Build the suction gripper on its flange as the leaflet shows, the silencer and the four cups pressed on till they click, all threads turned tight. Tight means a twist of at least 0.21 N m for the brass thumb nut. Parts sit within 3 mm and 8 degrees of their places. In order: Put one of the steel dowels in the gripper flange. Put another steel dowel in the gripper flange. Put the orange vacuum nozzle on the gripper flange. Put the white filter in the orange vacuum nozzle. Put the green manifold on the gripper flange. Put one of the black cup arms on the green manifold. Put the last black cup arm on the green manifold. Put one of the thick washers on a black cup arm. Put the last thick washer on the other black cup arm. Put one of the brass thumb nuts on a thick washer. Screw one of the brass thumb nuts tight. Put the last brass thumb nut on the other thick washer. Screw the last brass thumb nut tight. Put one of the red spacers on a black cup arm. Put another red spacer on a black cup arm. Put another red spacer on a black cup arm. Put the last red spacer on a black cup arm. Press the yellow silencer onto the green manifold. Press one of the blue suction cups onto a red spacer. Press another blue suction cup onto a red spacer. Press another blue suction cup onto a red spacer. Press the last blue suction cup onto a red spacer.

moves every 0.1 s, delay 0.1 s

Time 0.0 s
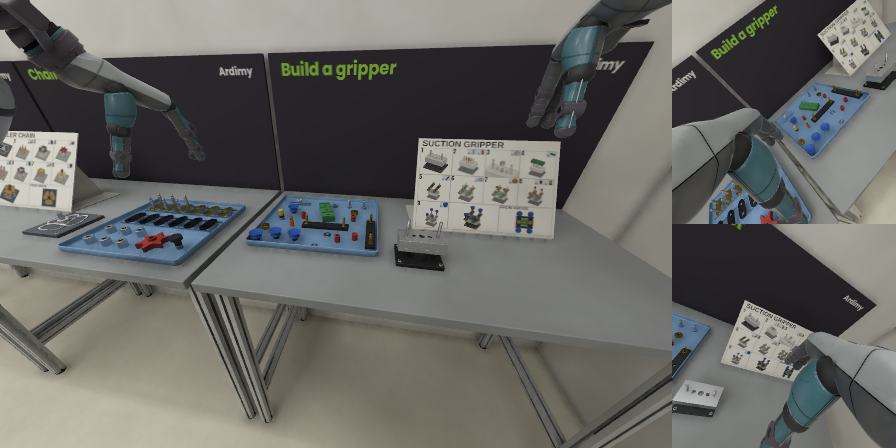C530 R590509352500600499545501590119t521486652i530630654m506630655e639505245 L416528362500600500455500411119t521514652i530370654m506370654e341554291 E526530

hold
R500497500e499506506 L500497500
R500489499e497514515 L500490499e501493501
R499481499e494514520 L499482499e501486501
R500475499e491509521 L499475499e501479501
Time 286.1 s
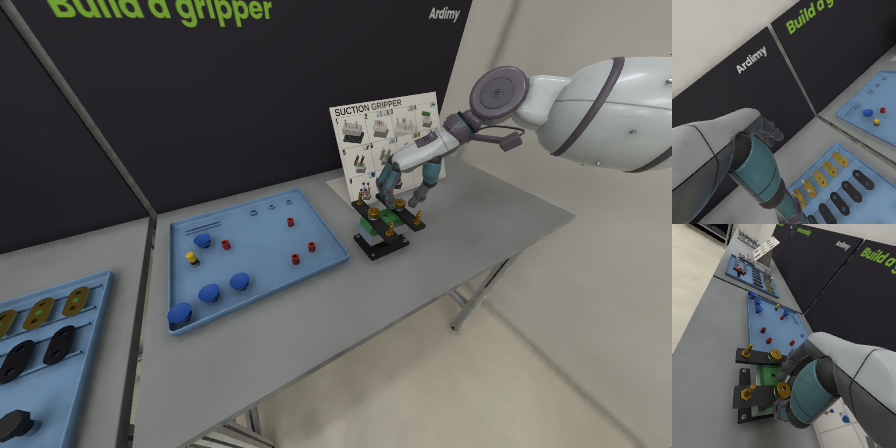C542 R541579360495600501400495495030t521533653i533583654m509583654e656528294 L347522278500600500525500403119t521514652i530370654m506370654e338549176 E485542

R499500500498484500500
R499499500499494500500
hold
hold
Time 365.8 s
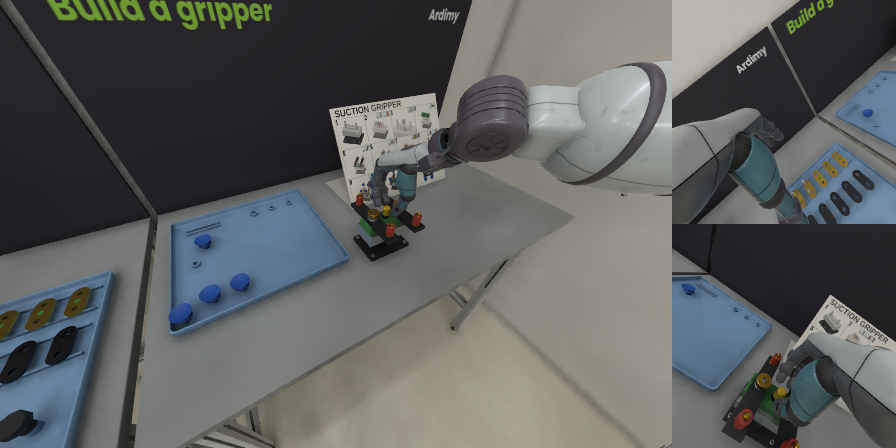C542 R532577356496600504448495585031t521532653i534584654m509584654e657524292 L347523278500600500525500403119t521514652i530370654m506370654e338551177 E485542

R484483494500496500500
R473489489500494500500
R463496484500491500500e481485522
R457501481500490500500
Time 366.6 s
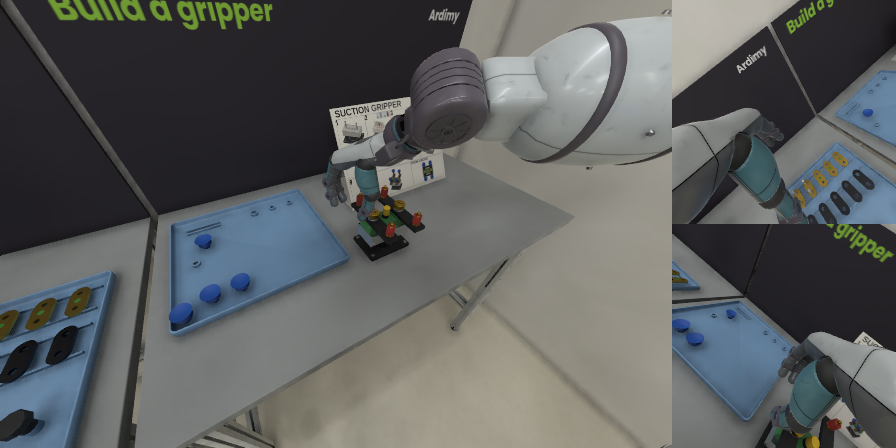C542 R504573343496600503430495571049t521523653i534593654m509593654e638514312 L347523278499600500525500403119t521514652i530370654m506370654e338550177 E485542

R453509479500489501500e464492529
R454510479500488501500e461494528
R454509480500488501500
R454510480500489501500
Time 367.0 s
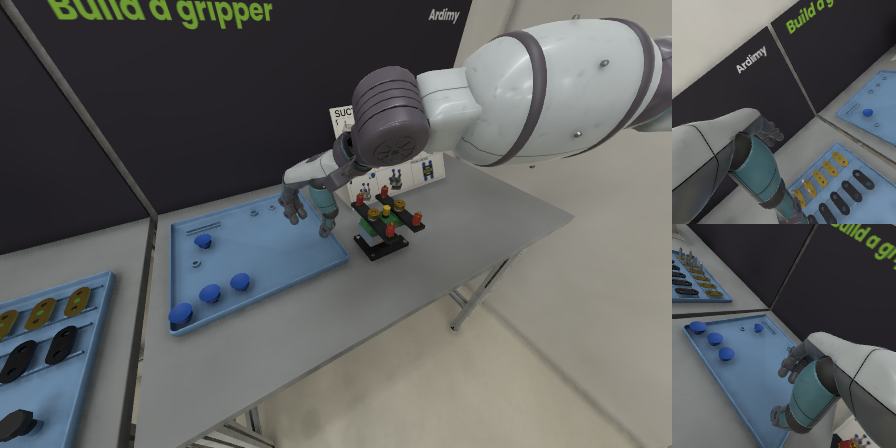C542 R484577334495600503419495558049t521523653i534593654m509593654e621511324 L347523278499600500525500403119t521514652i530370654m506370654e338550177 E485542

R454510480500489501500e455499525
R454510480500489501500e455499523
R454510480501489501500e453501521
R454511480500489501500e452502519
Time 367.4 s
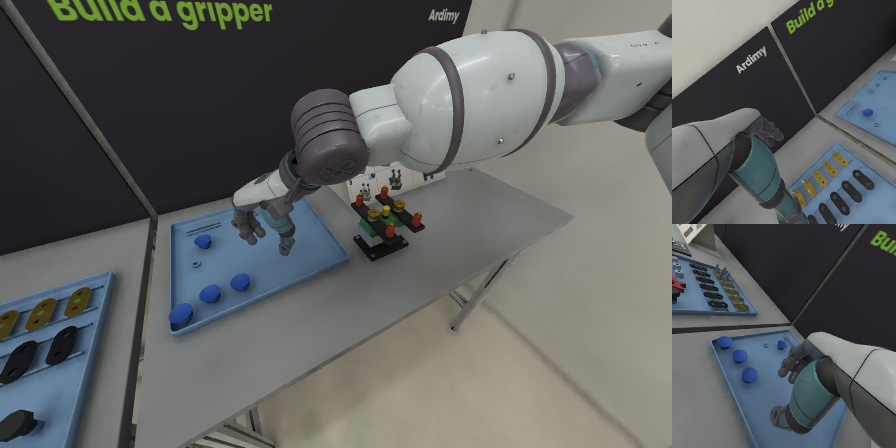C542 R461582324495600502409494542049t521523653i534593654m509593654e600510334 L347523278499600500525500403119t521514652i530370654m506370654e338550177 E485542

R457512481500490501500e454503516
R460513483500491501500
R467516485500492501500
R473516488500493501500
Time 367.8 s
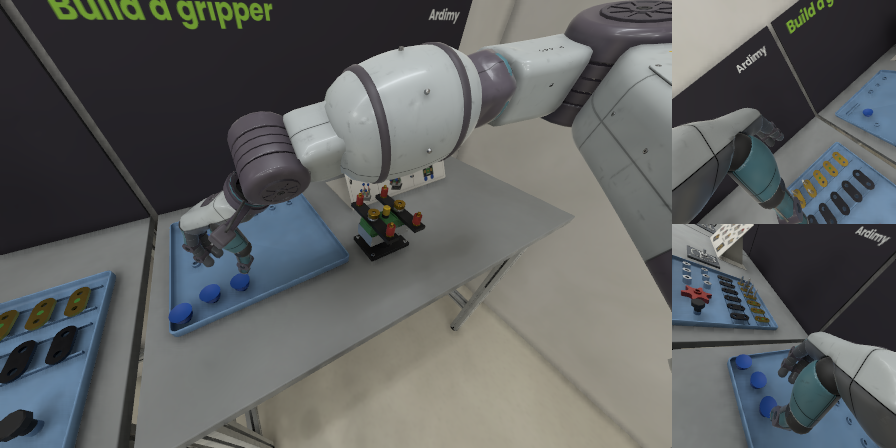C542 R446586317495600501405495530049t521523653i534593654m509593654e581512340 L347523278500600500525500403119t521514652i530370654m506370654e338550177 E485542

R480516492501495501500
R487516495501497501500e483508504
R494514497e491506502
R498510499e498508502
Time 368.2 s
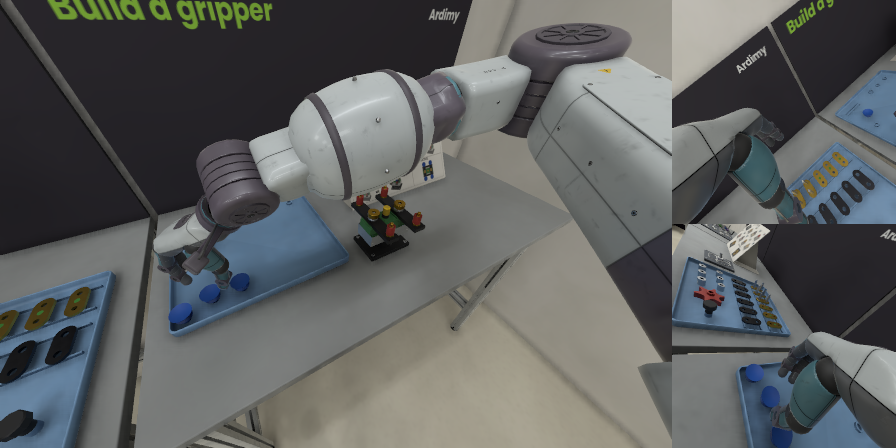C542 R438593314494600502403494524049t521523653i534593654m509593654e574516342 L347523278500600500525500403119t521514652i530370654m506370654e338550177 E485542

R500505500
R500500501500500500500
hold
hold
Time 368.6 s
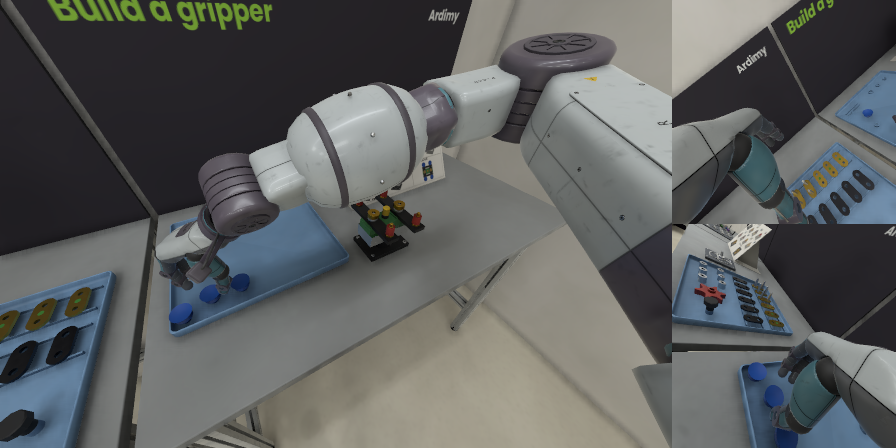C542 R437596314494600502403494524049t521523653i534593654m509593654e573518343 L347523278500600500525500403119t521514652i530370654m506370654e338551177 E485542

hold
hold
hold
R499505498
R498511497
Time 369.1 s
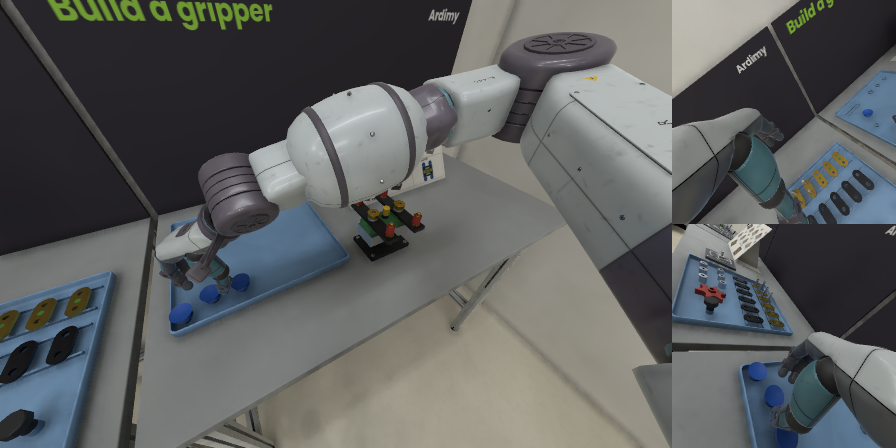C542 R437597313494600502403494524049t521523653i534593654m509593654e573518343 L347523278500600500525500403119t521514652i530370654m506370654e338551177 E485542

R499514498
R500514499
R500513500
R500511500
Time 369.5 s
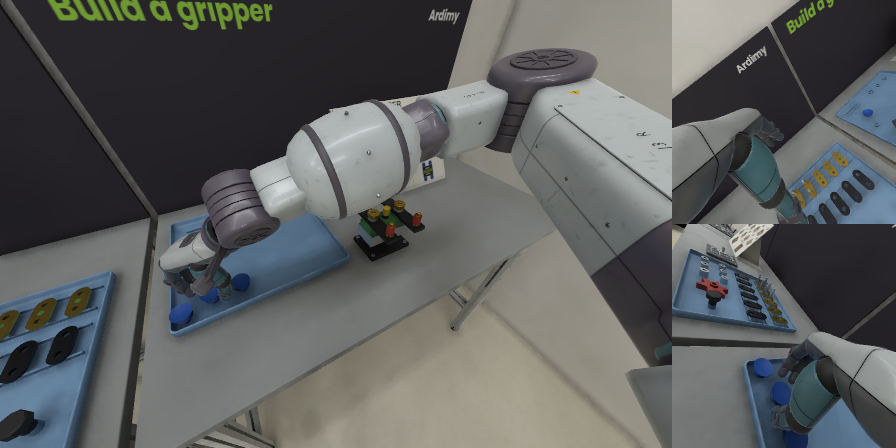C542 R437602313494600502403494524049t521523653i534593654m509593654e572523344 L347523278500600500525500403119t521514652i530370654m506370654e338551177 E485542

R500508500e500504501
R500506500e498500500
hold
hold
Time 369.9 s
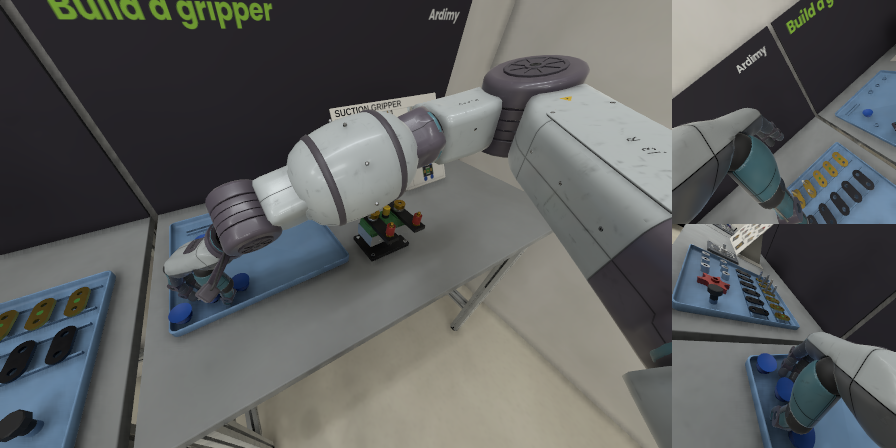C542 R437605313494600502403494524049t521523653i534593654m509593654e572524344 L347523278500600500525500403119t521514652i530370654m506370654e338550177 E485542

hold
R500500500
Rt500502500i500499500m500499500
Rt500506500i500496500m500496500
hold
Ri500496500m500496500
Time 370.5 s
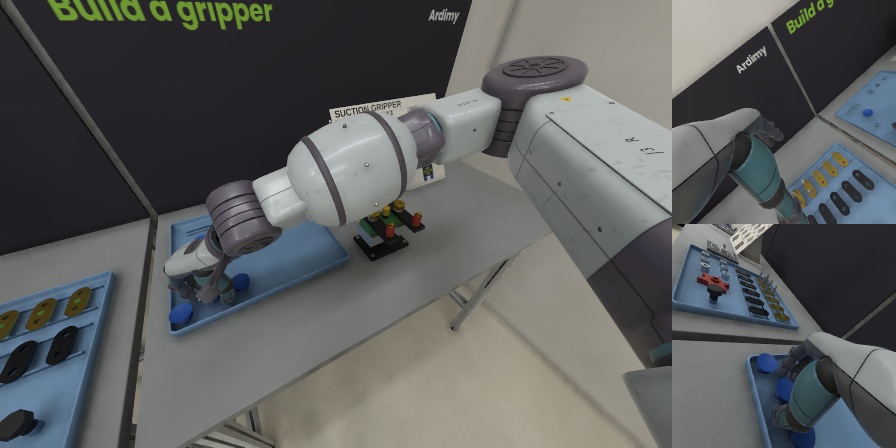C542 R437605313494600502403494524042t521528653i534590654m509590654e572524344 L347523278500600500525500403119t521514652i530370654m506370654e338551177 E485542

Rt500503500i500496500m500496500
Rt500503500i500496500m500496500
Ri500496500m500496500
Rt500503500i500496500m500496500
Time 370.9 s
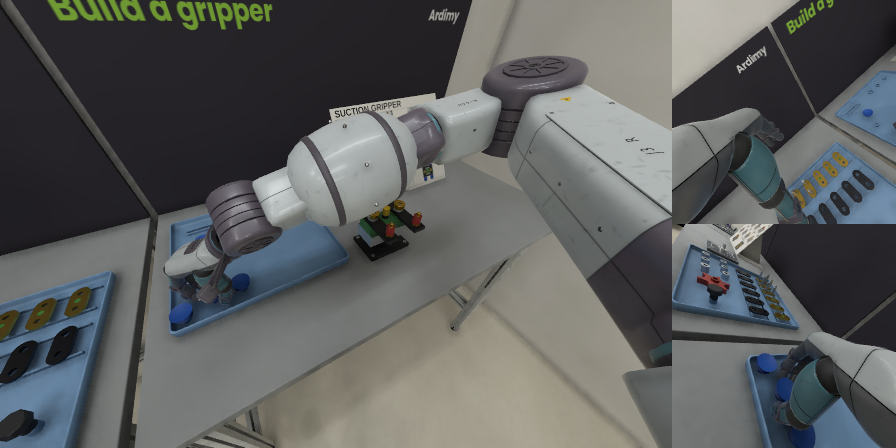C542 R437605313494600502403494524034t521531653i534585654m509585654e572524344 L347523278500600500525500403119t521514652i530370654m506370654e338551177 E485542

Rt500503500i500496500m500496500
Rt500503500i500496500m500496500
Rt500503500i500496500m500496500
Rt500504500i500496500m501496500
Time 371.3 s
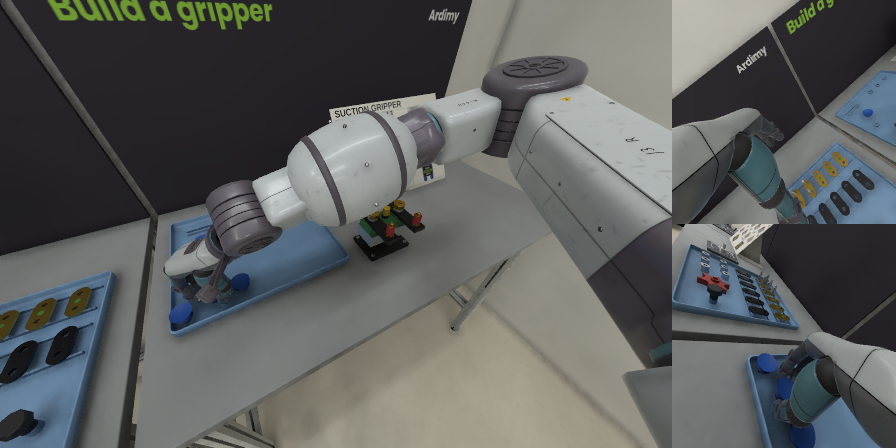C542 R437605313494600502403494524027t521534653i534581654m509580654e572524344 L347523278500600500525500403119t521514652i530370654m506370654e338551177 E485542

Rt500499500i500496500m501496500
Rt500503500i500499500m500499500
Rt501510498i499497499m499497499
Rt501518495i499495498m499495497
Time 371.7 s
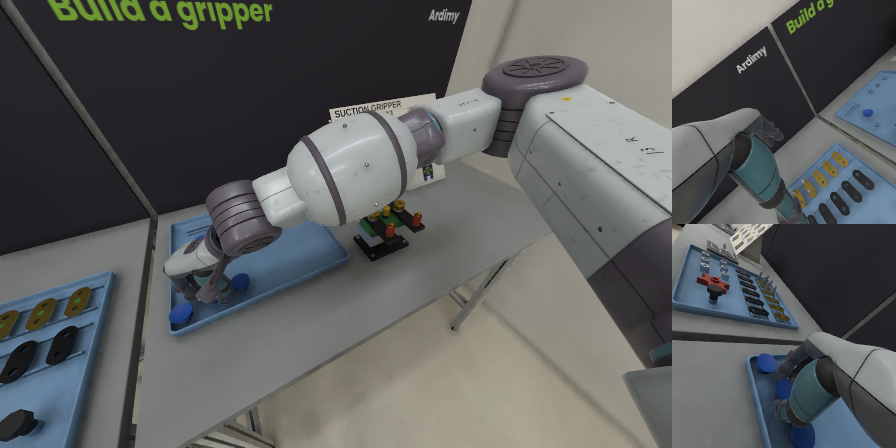C542 R437605313494600502403494524024t522534653i534579655m509579654e572524344 L347523278500600500525500403119t521514652i530370654m506370654e338551177 E485542

R500499500t501517495i499493498m500494497
R501492500t501517495i499491497m500492497
R503483502m500491497
R509475506
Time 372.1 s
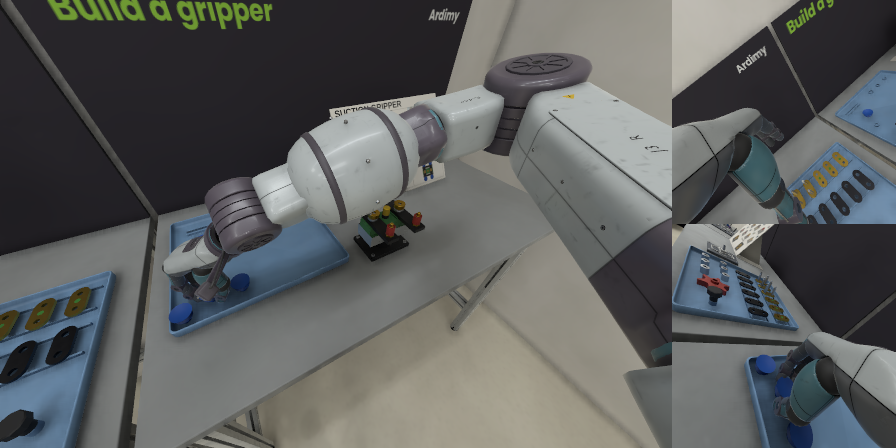C542 R438601313494600502403494524022t522537653i534579654m509579654e573522344 L347523278500600500525500403119t521514652i530370654m506370654e338551177 E485542

R517472510i498491498
R527471516e536476489
R536473522
R541476526
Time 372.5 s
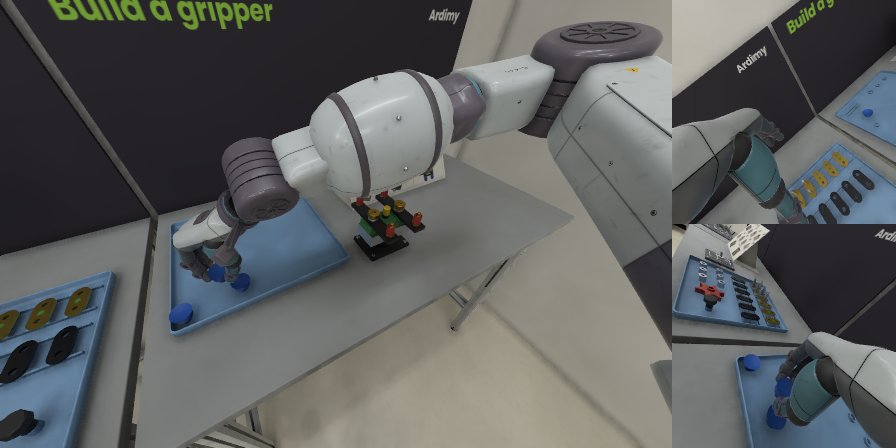C542 R451588321494600502403493524022t522537653i534579655m509578654e587513339 L347523278500600500525500403119t521514652i530370654m506370654e338551177 E485542

R543481527e550491481
R543484528e550495480
R543485528e548500479
R544486529e546501477
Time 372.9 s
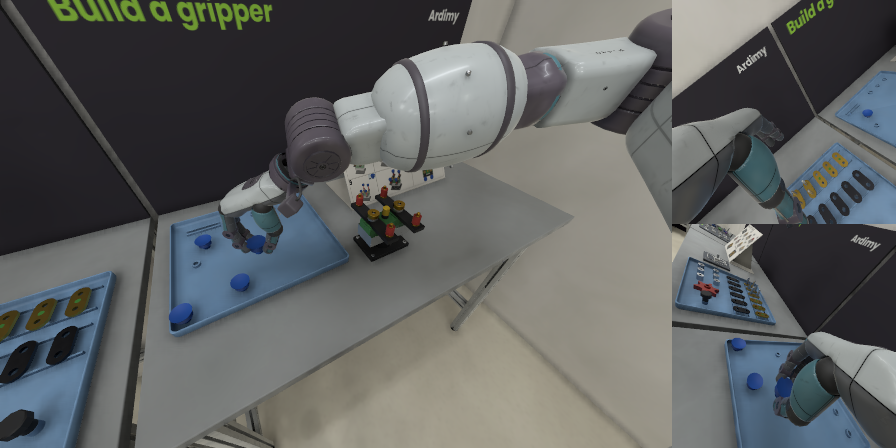C542 R467582332493600502403493524022t522537653i534579655m509578654e609512331 L347523279500600500525500403119t521514652i530370654m506370654e338551177 E485542

R544487529e543505477
R544486529e541505476
R544486528e538506476
R544487528e533507477
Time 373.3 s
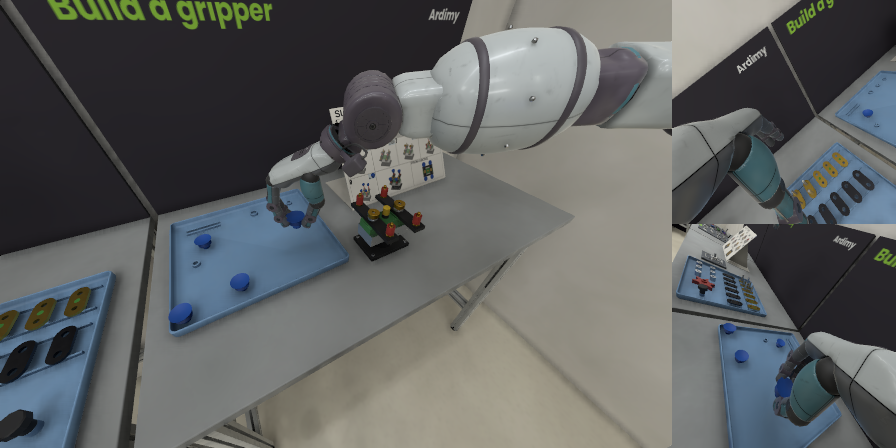C542 R486575344493600502403493524022t522537653i534579655m509578654e627514320 L347523278500600500525500403119t521514652i530370654m506370654e338550177 E485542

R544486528
R544486528
R544487529
R544487529e521507481
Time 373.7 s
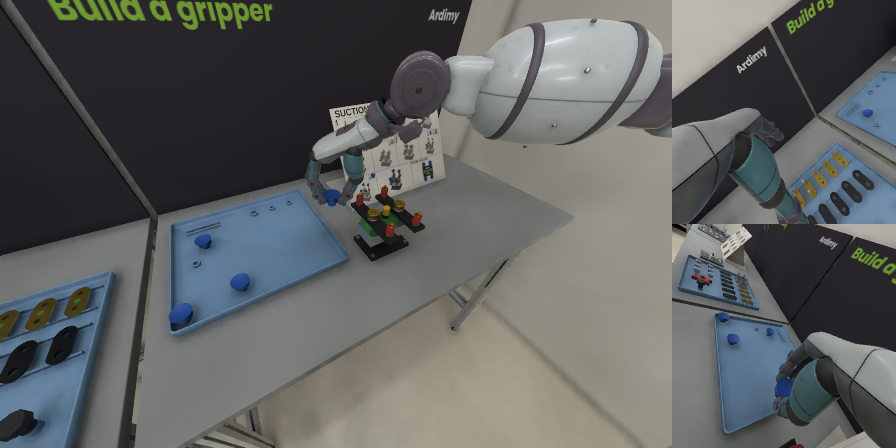C542 R505569356493600501403493524022t522537653i534579655m509578654e640519311 L347523278500600500525500403119t521514652i530370654m506370654e338551177 E485542

R544487528e518504482
R542489527e516505484
R540492526e513507487
R536497523e510504489
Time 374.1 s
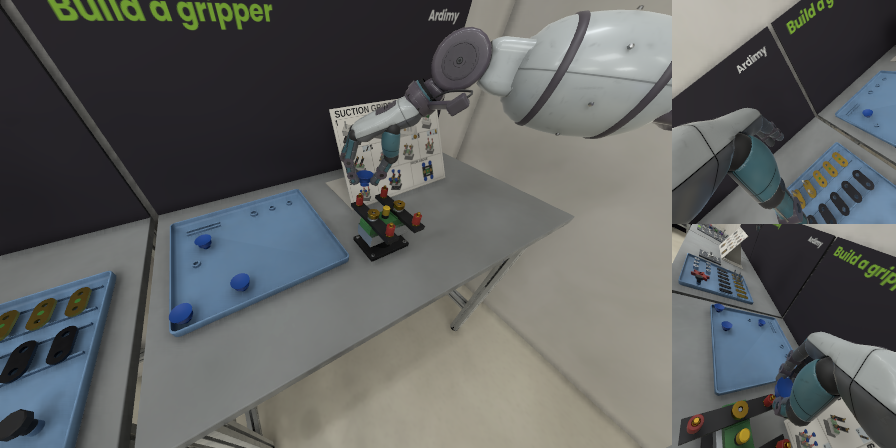C542 R523565367493600501403493523022t522537653i534579655m509578654e647522304 L347523278500600500525500403119t521514652i530370654m506370654e338551177 E485542

R530501520
R522507514
R514513509
R507514504
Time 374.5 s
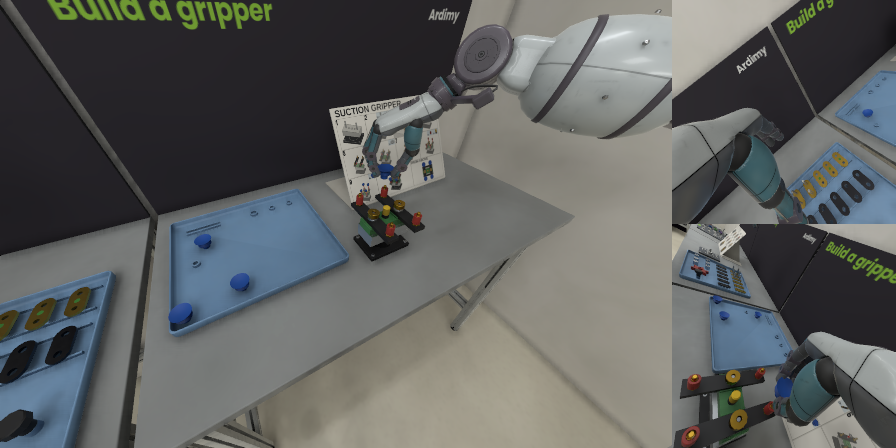C542 R533567374493600501403493523022t522537653i534579655m509578654e650524300 L347523278500600500525500403119t521514652i530370654m506370654e338550177 E485542

R502510502
R500506500
hold
hold
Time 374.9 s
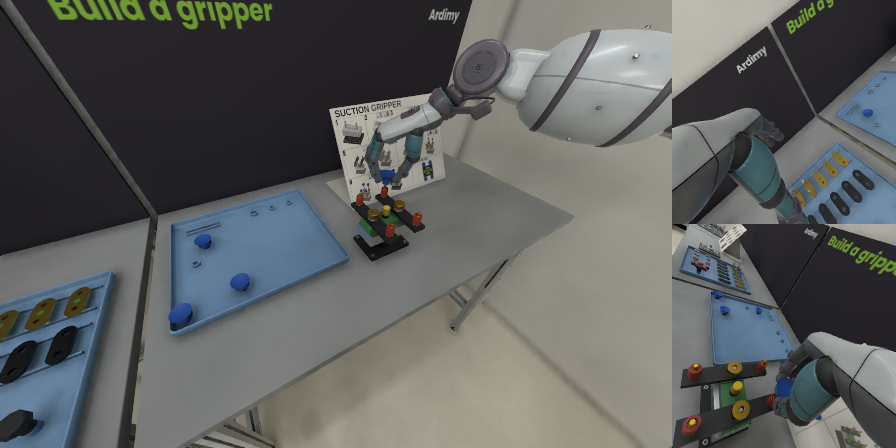C542 R534570374494600501403494524022t522537653i534579655m509578654e651525300 L347523278500600500525500403119t521514652i530370654m506370654e338550177 E485542

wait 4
R500502500
R500504501501500501500
R500505501t500515496
R500505500
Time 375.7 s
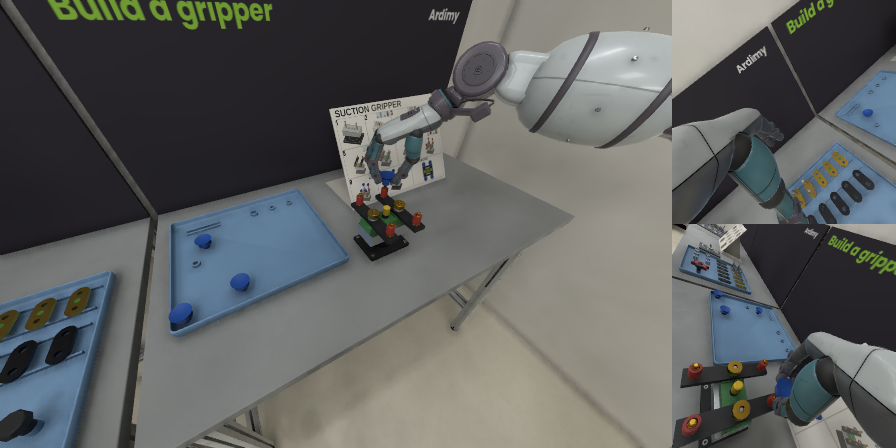C542 R534571374493600502403493524022t522537653i534579655m509578654e651526300 L347523278500600500525500403119t521514652i530370654m506370654e338550177 E485542

R500505500
R500505500
hold
hold
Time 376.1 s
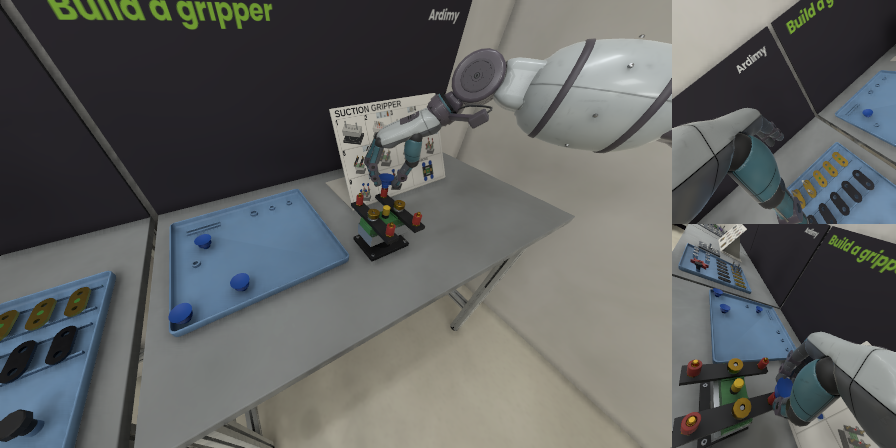C542 R534573374493600502403493523022t522537653i534579655m509578654e651526300 L347523278500600500525500403119t521514652i530370654m506370654e338550177 E485542

hold
Rt500508498i500496499m500496499
Rt501500500i500499500m500499500
Rt500499500i500501500m500501500
hold
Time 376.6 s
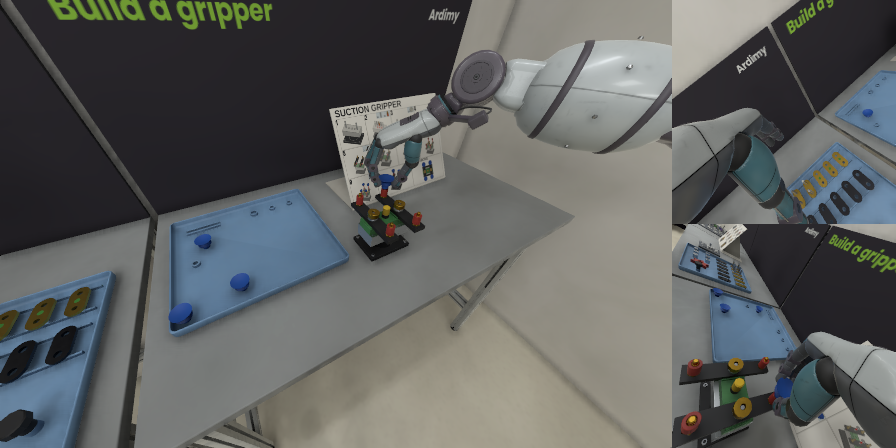C542 R534573374493600502403493524024t522535653i534579655m509579654e651526300 L347523278500600500525500403119t521514652i530370654m506370654e338550177 E485542

Rt499500500i500501500m500501500
Rt500499500i500502500m500501500
Rt500495500i500506500m500506500
Rt500491500i500510500m500511500
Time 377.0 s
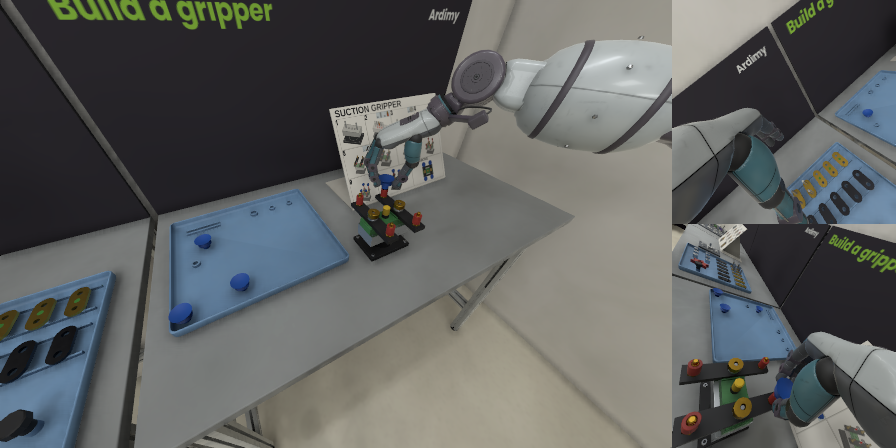C542 R534573374493600502403493524029t522533653i534582655m509581654e651526300 L347523278500600500525500403119t521514652i530370654m506370654e338550177 E485542

Rt500490500i500510500m500512500
Rt500494500m500507500
hold
hold
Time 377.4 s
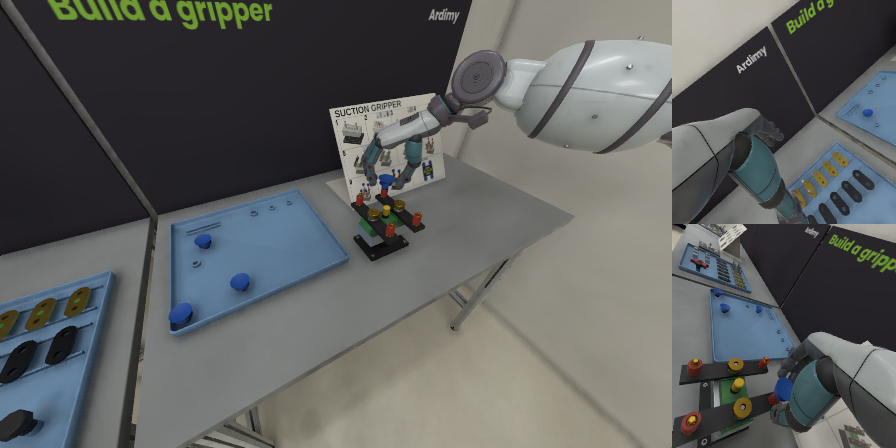C542 R534573374493600502403493524048t521524653i534592655m509592654e651526300 L347523278500600500525500403119t521514652i530370654m506370654e338550177 E485542

hold
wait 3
R500493500
R500486500
R500481500
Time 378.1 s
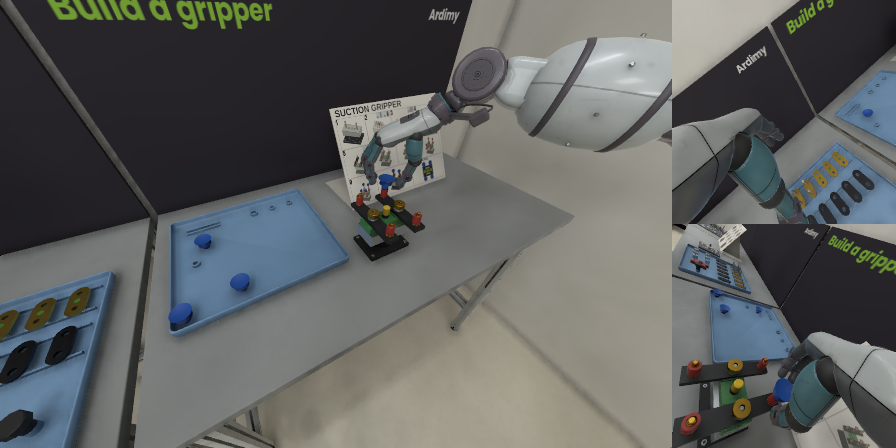C542 R534570374493600502403493524048t522524653i534592655m509592654e651526300 L347523278500600500525500403119t521514652i530370654m506370654e338550177 E485542

R498481500e497492502
R493486501500500502500e496492503
R487492503500500503500
R484497505501500503500
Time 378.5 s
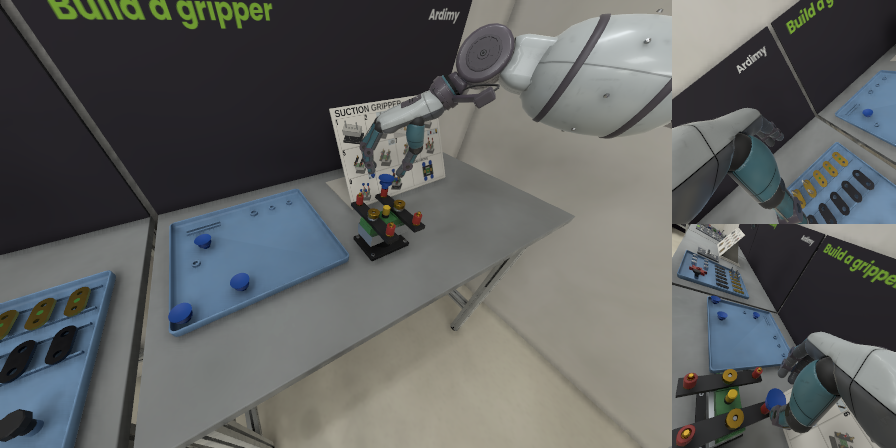C542 R531564375491600502403491523048t522524653i534592655m509592654e649523301 L347522278500600500525500403119t521514652i530370654m506370654e338550177 E485542

R482499505501500504500
R486502503
R491504501501500502500
R496507500
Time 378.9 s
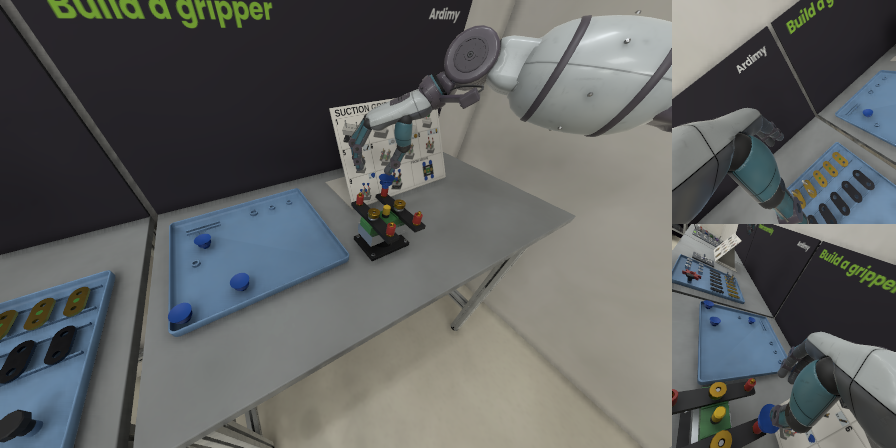C542 R524564376487599503404487523048t522524653i534592655m509592654e647523304 L347522278500600500525500403119t521514652i530370654m506370654e338550177 E485542

R499509500
R501509500
R502508500
R502508500
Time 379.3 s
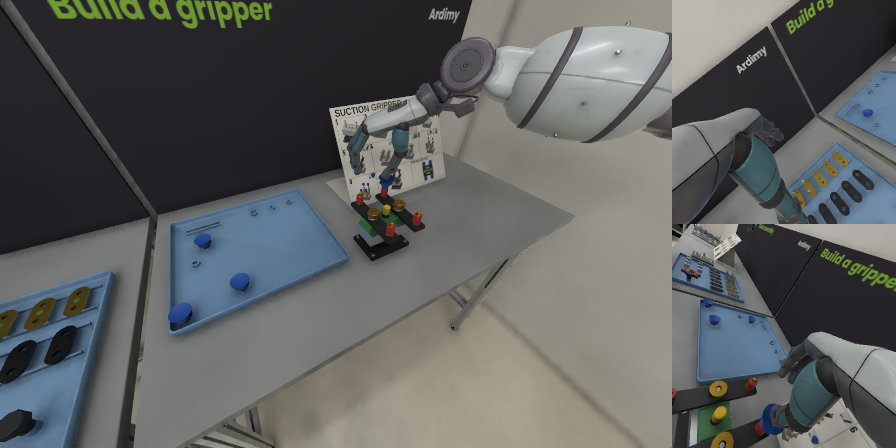C542 R524567376487599504404486523047t522525653i534592655m509592654e647524304 L347522278500600500525500403119t521514652i530370654m506370654e338550177 E485542

R502510500
R501510501t500497501
hold
Rt499496501
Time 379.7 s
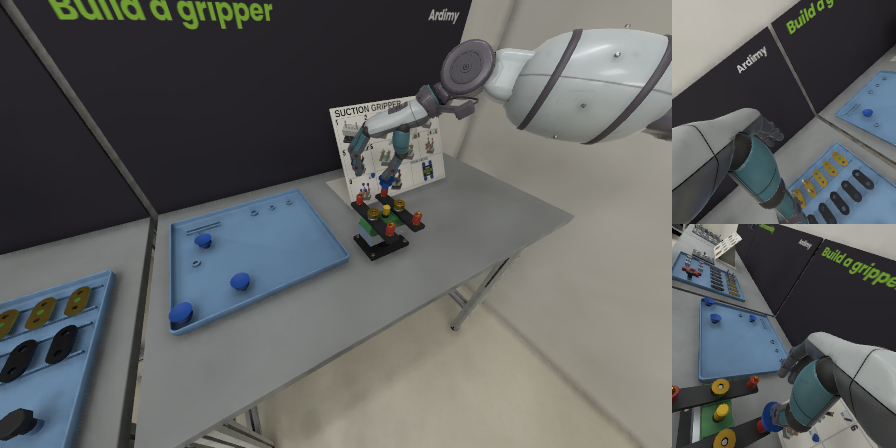C542 R525568376487599504404487523046t522526653i534592655m509592654e647524304 L347522278500600500525500403119t521514652i530370654m506370654e338550177 E485542

Rt499495501
hold
R501510501t499494501
R501511501t498494501
hold
Rt498493501
Rt499492501
hold
R501510502t499490501i500501500m500501500
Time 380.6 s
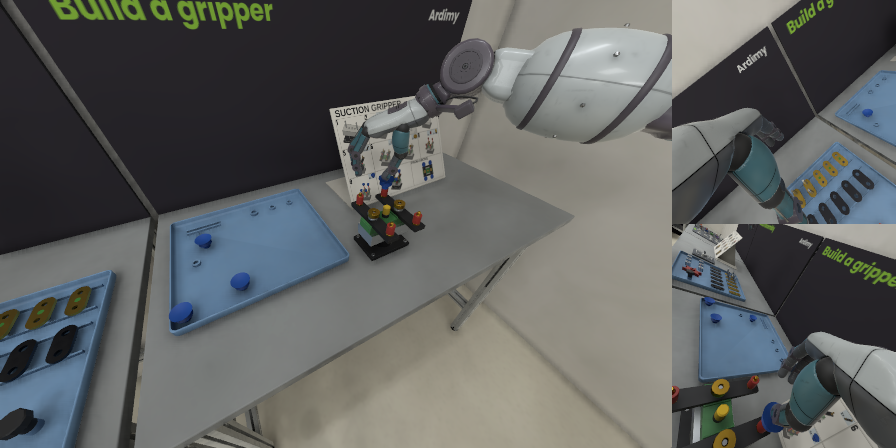C542 R525568376488599503404488523046t522526653i534592655m509592654e647524305 L347522278500600500525500403119t521514652i530370654m506370654e338550177 E485542

R501503502
R500495501t498489501
R499486499t498490500e501495498
R495480496t500499500e499492500
